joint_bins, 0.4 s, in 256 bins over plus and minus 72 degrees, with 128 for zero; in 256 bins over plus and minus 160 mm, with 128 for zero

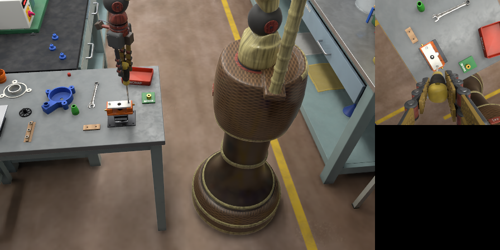R joints -19 8 29 94 -1 47 -144, 551 180 1124, 3 -1 -100, -27 -96 0, 31. Torso joints 338. Base. Camera 232 1213 1974, 5 -67 -74, -100 -9 2

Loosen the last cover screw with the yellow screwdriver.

128 126 127 128 127 131 178 1 128 128 128 128
